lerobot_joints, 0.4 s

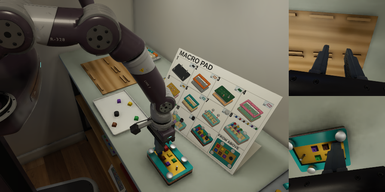R joints 3 55 32 67 0 27 -18, 500 -211 47, -1 0 -100, -26 97 0, 0. L joints 40 43 22 94 0 21 -31, 363 442 120, 0 -1 -100, -15 99 -1, 36. Torso joints 867. Base. Camera 321 -674 683, 20 75 -63, 96 -27 -1
{"right_j1.pos": 3.1, "right_j2.pos": 55.2, "right_j3.pos": 31.5, "right_j4.pos": 66.6, "right_j5.pos": -0.2, "right_j6.pos": 27.1, "right_j7.pos": -17.7, "right_grip.pos": 0, "left_j1.pos": 39.5, "left_j2.pos": 43.1, "left_j3.pos": 21.5, "left_j4.pos": 94.4, "left_j5.pos": 0.0, "left_j6.pos": 21.5, "left_j7.pos": -31.0, "left_grip.pos": 38, "t1.pos": 867.5, "forward.pos": 0.0, "left.pos": 0.0, "turn_left.pos": 0.0}

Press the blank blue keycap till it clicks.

{"right_j1.pos": 2.6, "right_j2.pos": 52.1, "right_j3.pos": 30.7, "right_j4.pos": 67.9, "right_j5.pos": 0.0, "right_j6.pos": 29.7, "right_j7.pos": -17.5, "right_grip.pos": 0, "left_j1.pos": 39.7, "left_j2.pos": 42.7, "left_j3.pos": 21.5, "left_j4.pos": 94.7, "left_j5.pos": 0.1, "left_j6.pos": 21.4, "left_j7.pos": -31.4, "left_grip.pos": 38, "t1.pos": 867.0, "forward.pos": 0.1, "left.pos": -0.1, "turn_left.pos": 0.0}
